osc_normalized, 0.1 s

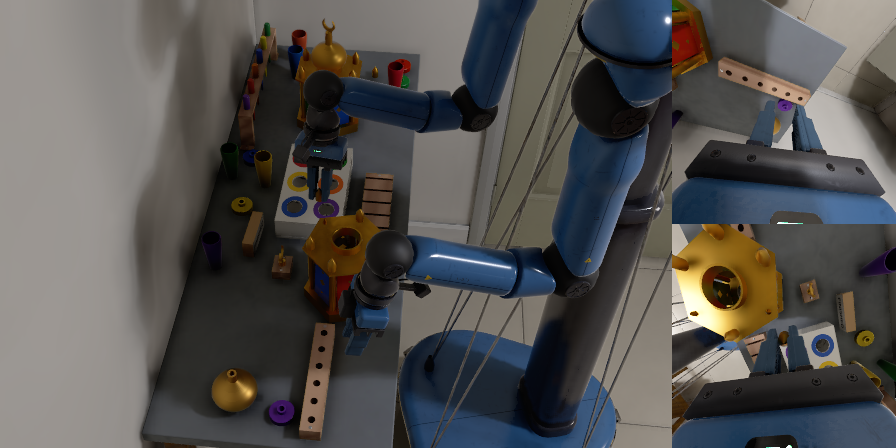R 438 -144 196, 8 22 -97, 92 -40 -1, 15. L 431 214 187, 24 0 -97, 5 100 2, 27. Base. Camera 592 1054 1404, -11 -67 -73, -99 16 0

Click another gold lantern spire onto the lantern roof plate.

[-0.012, 0.067, 0.011, 0.014, -0.005, 0.065, 0.99, 0.000, 0.000, 0.000, 0.000, 0.000, 0.000, 0.42, 0.000, 0.000, 0.000]
